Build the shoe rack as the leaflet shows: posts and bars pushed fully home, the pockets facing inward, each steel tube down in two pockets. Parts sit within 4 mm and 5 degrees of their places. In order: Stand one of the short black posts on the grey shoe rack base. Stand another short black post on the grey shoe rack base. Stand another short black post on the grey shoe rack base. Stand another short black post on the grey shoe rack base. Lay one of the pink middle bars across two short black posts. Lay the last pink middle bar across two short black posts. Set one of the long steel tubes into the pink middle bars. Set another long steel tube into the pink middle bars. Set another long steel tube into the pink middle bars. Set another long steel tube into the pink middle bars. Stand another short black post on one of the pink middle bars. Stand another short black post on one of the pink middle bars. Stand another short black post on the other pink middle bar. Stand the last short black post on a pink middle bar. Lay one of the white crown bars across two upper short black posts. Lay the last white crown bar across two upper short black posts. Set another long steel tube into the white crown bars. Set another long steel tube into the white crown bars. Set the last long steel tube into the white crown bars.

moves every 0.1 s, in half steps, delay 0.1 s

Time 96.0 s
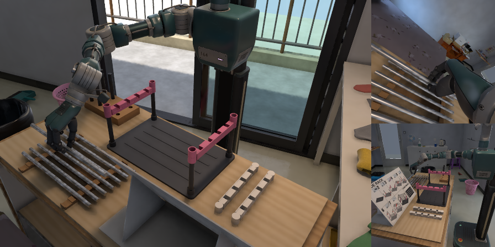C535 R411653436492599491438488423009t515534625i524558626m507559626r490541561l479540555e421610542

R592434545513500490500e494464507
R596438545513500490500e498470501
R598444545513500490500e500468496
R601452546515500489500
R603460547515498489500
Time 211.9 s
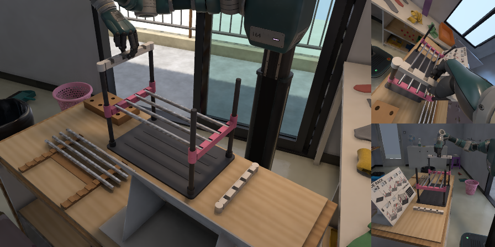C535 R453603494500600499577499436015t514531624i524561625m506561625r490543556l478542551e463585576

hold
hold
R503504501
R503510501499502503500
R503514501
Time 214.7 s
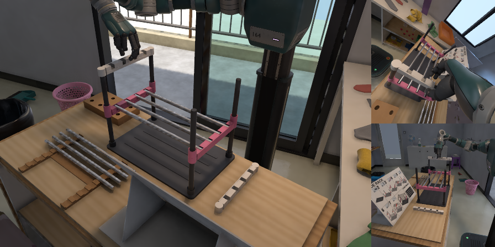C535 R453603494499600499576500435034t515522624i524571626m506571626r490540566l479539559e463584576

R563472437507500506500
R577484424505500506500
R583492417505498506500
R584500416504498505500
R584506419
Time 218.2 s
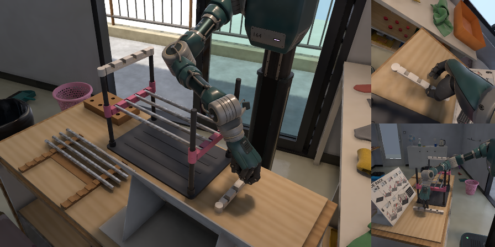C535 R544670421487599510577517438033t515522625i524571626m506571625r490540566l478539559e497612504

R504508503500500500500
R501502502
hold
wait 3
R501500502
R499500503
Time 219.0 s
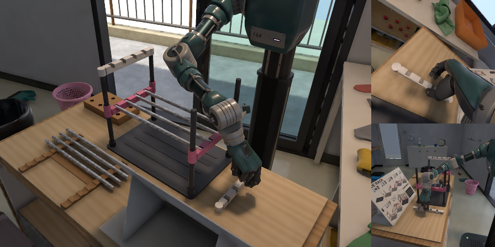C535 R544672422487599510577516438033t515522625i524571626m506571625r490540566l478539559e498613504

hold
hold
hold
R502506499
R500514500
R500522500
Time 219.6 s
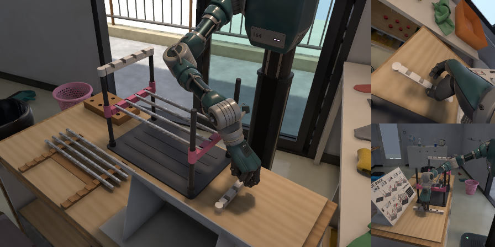C535 R544673422487599510577516438033t515522625i524571626m506571625r490540566l478539559e497614504

R499524503
R500524504
R498522505
R499516503
R501510502
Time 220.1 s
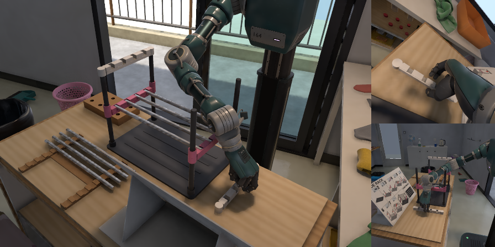C535 R543678422487599510577516438033t515522625i524571626m506571625r490540566l478539559e499616505

hold
hold
hold
Rt500506500i499493500m500494500
R500502500t500512500i499488500m500489500
Rt501510498i499495499m500495498
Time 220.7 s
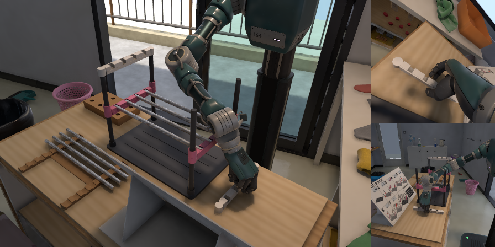C535 R543680422487599510577516438030t515524625i524570626m506569626r490540566l478539559e499617505

R503500501t500501500i500498500m500498500
Rt501509497i500493498m500494498
Rt502523492i498485495m499487495r500500497l501501498
Rt504536483i497480492m499482491
Rr500500497l501500497
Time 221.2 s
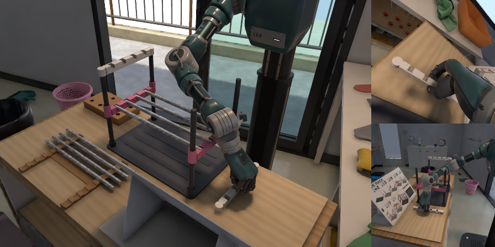C535 R543680422487599510577516438015t515531624i524562625m506562625r490540565l479539559e499617505

Rt504533485i497482493r500500497l500500498
R503496501t504531486i497483494m498484493l500500498
R503482501500504500500t504529487i497484494m498485493r500500497l500500498
R502464499500510500500t503526490i498485495m499486494l501501498
R502442499500522500500t503524491i498486495m500487494r500501497l500501498e478472499
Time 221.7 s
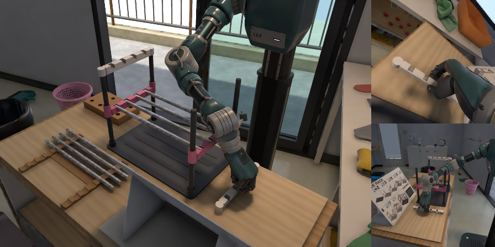C535 R543679422487599510576516438014t515533623i523562625m505562625r490540560l479539555e499617505

R505428496500536500500t503522492m500488495l500501498
R507412492500548500500t503521492i498487495m500489495r500501498l500501498
R509402487501558502500t502520493i499488496
R511394481501562502500t502519493r499501499l500501499
R511394477500564500500t502520493r499501499
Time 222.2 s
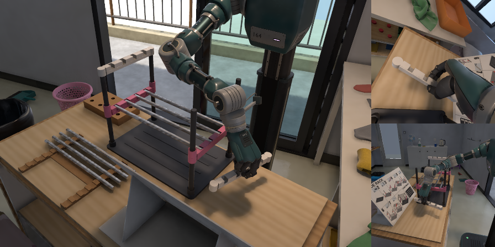C535 R544660421491599513551516416015t515532624i524562625m506562625r491541557l479541552e493609505

R505400478500564500500
R499404478500564500500
R495408480500562500500e514448469
R490412483500564500500e518446467
R484418485500564500500e518448472
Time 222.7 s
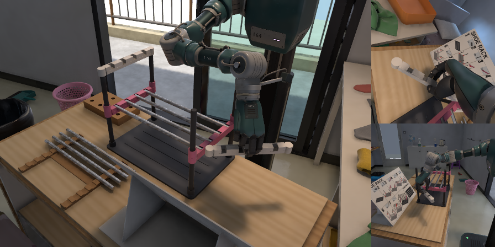C535 R544635415500599515499515401015t515532624i524561625m507562625r490542556l478542551e495597498

R479422488500564500500
R472428493501562502500
R468434497501562502500e513440481
R465440501500564500500e502422490
R463442506500564500500
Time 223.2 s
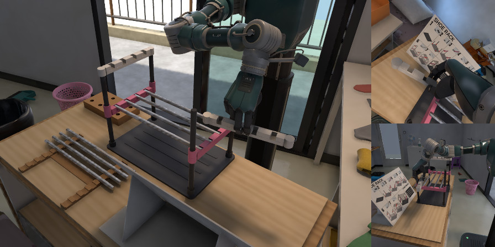C535 R539616412508599513446515417015t515532624i524561625m507562625r490542556l478542551e499585492

R461448512500564500500
R463454515502562499500
R462460518501562502500
R465464523501562502500e502366514
R470468530500564500500t503521493i497488496r500501499e503334525
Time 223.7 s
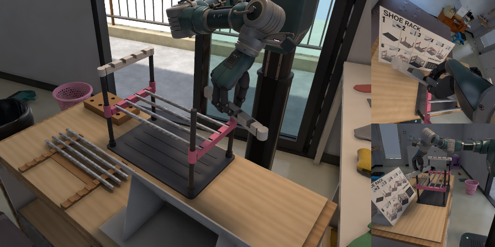C535 R529603415514599506410515458015t515532624i524561625m507562625r490542556l478542551e501573490

R464464537500570500500e511366524
R475476541502566499500e514432516
R482484542502562499500e511454510
R489490547500564500500e511452515
R496494553500562500500e513448518
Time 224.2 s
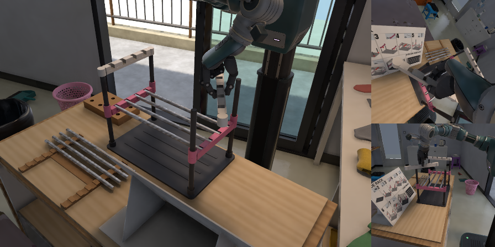C535 R522597423515599497402515512015t515532624i523561626m507562625r490543556l478542551e502546495

R501498555500558500500e513450518
R505502553502552499500e512456516
R506506541502540499500e506472513
R507506530502526499500e506482508
R506504517502514499500e507486506
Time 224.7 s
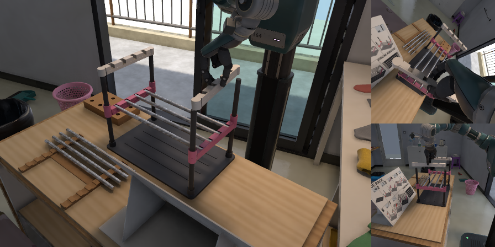C535 R521597435512599490419516556015t515532624i523561626m507562625r490543556l478542551e505534500

R505502511500508500500e508488503
Re504494500
hold
hold
hold
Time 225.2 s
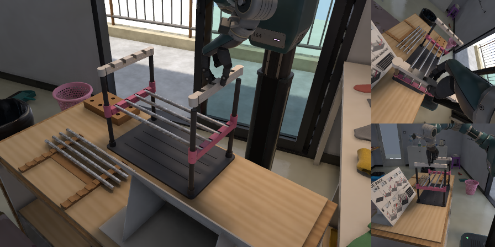C535 R522597437512599489423516562015t515532624i523561626m507562625r490543556l478542551e506531501

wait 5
R504504503502500504500
R504510505503502507500e503516488
R506512504504502509500e501522484
R505510502503500507500e499524485
R505508502e497520488
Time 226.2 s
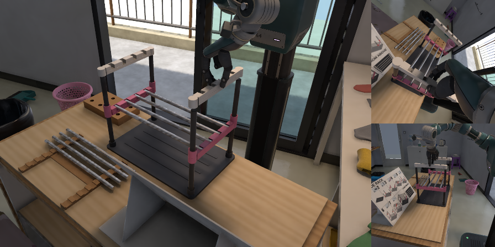C535 R522599438508599491423512563015t515532624i523561626m507562625r490543556l478542551e506534499

R504508503501500502500e494520492
R503508501e490520493
R503510501e490522493
R503512501
R503512501
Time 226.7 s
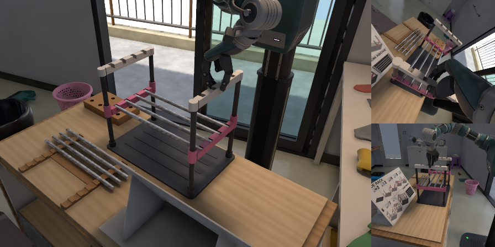C535 R522601438506600492423510563015t515532624i523561626m507562625r490543556l478542551e504538498

hold
hold
hold
hold
R503504501
R503510501501500502500
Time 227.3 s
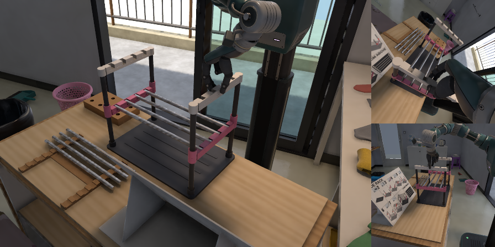C535 R522603438506600492423510563015t515532624i523561626m507562625r490543556l478542551e504539497

R503514501
R503514501e495518494
R504512503e493518494
R504510503
hold
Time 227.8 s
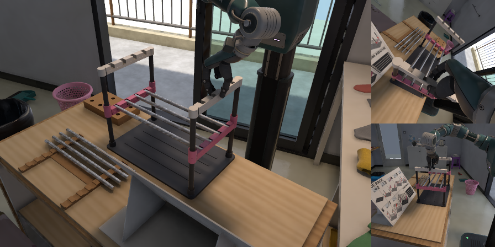C535 R522606438505600493423509563015t515532624i523561625m507561625r490543556l478542551e503542496

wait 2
Rt502515495i499491497m499493497
Rt501505499i500497499m500497499
Rt500499500i500501500m500501500
Rt500499500i500502500
Rt500499500i500502500m500502500
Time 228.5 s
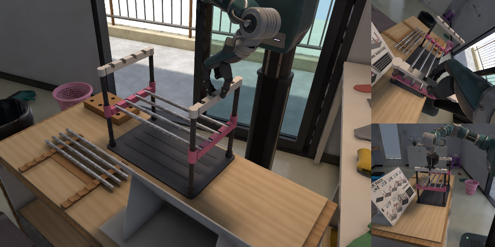C535 R522607438505600492423509563018t515529624i524562626m506562625r490543556l478542551e503542496

Rt500498500i500502500m500503500
Rt500495500i500506500m500506500r500499501l500499501
Rt500493500i500507500m500507500r500499502l500500503
Rt500495500i500506500r500498506l501498505
Rr500499504l500499503
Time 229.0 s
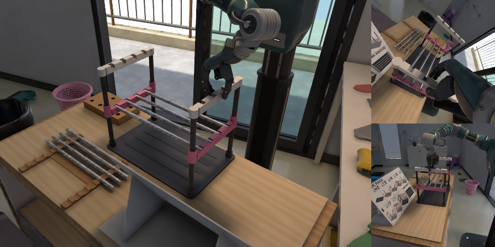C535 R522607438505600493423509563031t515523624i524570626m506570625r490542558l478541553e503542496

R501496502l501498503
R501476502r500500502l501498503
R498456501500498500500l501499503
R484450499500488500500r500500502e503468516
R461460496501478497500r500500502e495462527
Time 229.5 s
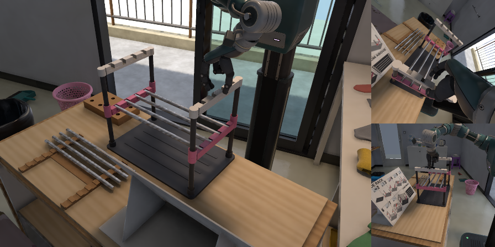C535 R522601438506600493422509562034t515522624i524572626m506571625r490541563l479539558e503541497

R429480494501468497500r500500502l500500501e474476534
R404500492500464496500r500500502e453498535
R399530492501462497500
R407554490501460497500
R426576488499460498500
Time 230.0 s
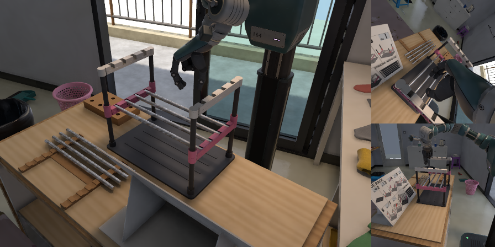C535 R501601436510599496408511537034t515522624i524572626m506571625r490541565l479539559e496537505

R440590484499464498500
R449598482499464498500
R453600480499466498500
R453594480499468498500
R457586483499470498500
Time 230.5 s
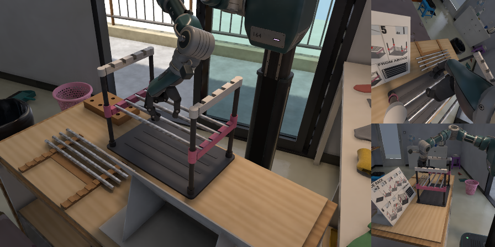C535 R485624432513599501401513506034t515522624i524572626m506571625r490541565l479539559e485550508

R465564487499476498500
R479544492499484498500
R492522497
R500508500
R503500501498500501500
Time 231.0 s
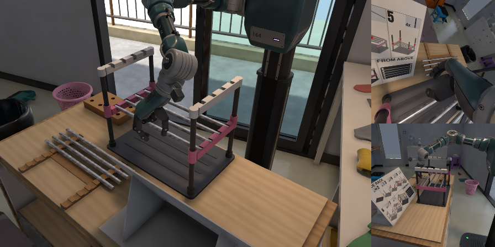C535 R478637430515599504402515491034t515522624i524572626m506571625r490541565l479539559e482559509

hold
hold
B500499500
B502494500
B505485500
B509475500
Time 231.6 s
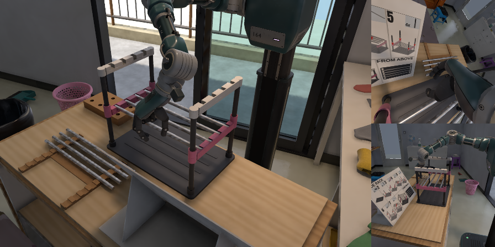C535 R478637430514599503402515490034t515522624i524572626m506571625r490541565l479539559e481560509

B513465500
B516456500
B518450500
B519446499
B519445499
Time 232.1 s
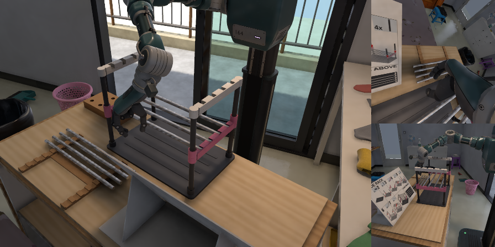C535 R459637436514599503402515490034t515522624i524572626m506571625r490541565l479539559e463560515

B519446500
B518449500
B517453500
B514460500
B511469500
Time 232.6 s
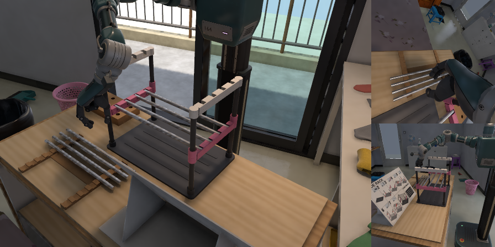C535 R432637445515599503402515491034t515522624i524572626m506571625r490541565l479539559e436559525

B507479500
B504489500
hold
hold
hold
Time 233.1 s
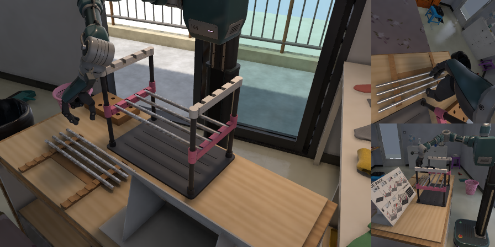C535 R422637449515599503402515491034t515522624i524572626m506571625r490541565l479539559e426559528

hold
hold
hold
hold
hold
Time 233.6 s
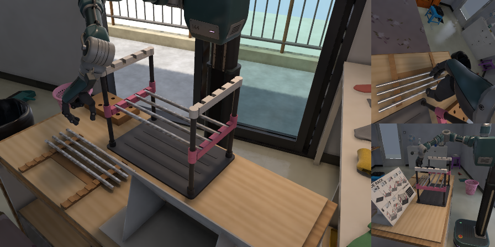C535 R422637449515599503402515491034t515522624i524572626m506571625r490541565l479539559e426560528

R494508501500490500500t500501500i500498500m500499500
R482518500499480498500t500505500i500495500m500496500
R471530498501470497500i500495500m500496500
R464536495501466497500t500504500i500494500m500496500
R461540492501462497500t500504500m500496500
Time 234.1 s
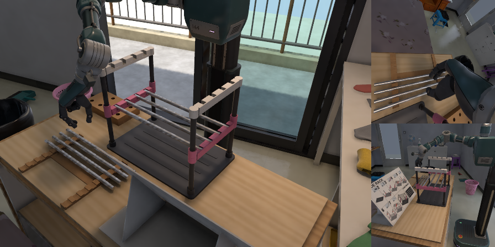C535 R419640448515599505404516479027t515526624i524567626m506568625r490541565l479539559e424562530

R459542493500462496500t501507499i500496499m500497499
R463546495498462496500t500501500i500499500m500499500
R466552498499464498500t500503499i500498499m500498499e492534511
R477558498499464498500t501510497i499495498m500495498r500500498l500501498
R486564498501464497500t500499501i500501501m500500501r500500501l500501500
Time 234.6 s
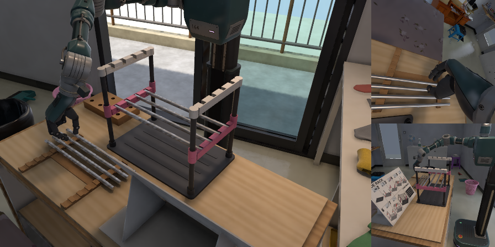C535 R408652447516598511416519449017t515531624i524562625m506564625r490541565l479539559e420571533

R496570497501464497500i500503501l500500501
R503568496499468498500
R509556496499476498500
R511538495499484498500t500499500
R509522496500490500500
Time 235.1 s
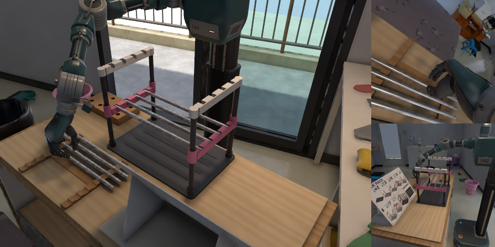C535 R406669446514598517435522427018t515530625i523563625m506564625r490540566l478539560e421583533

R508510498
R504504500500498500500
hold
hold
hold
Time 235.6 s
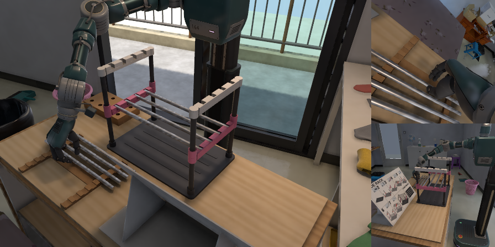C535 R407673446514597518439522424019t515530625i523563625m506564625r490541566l478539560e422585532

hold
hold
R504498500
R506496499
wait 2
R504500503
hold
R503504501498500501500
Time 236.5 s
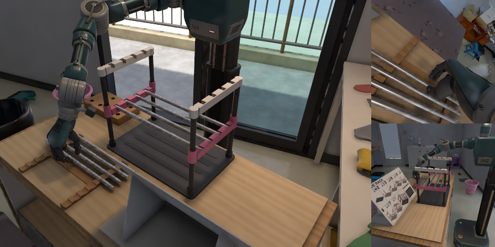C535 R408672446514597518439522424019t515530625i523563625m506564625r490541566l478539560e422585532

R504512500
R505520502e507510492
R508524503
R506524504
R507524506
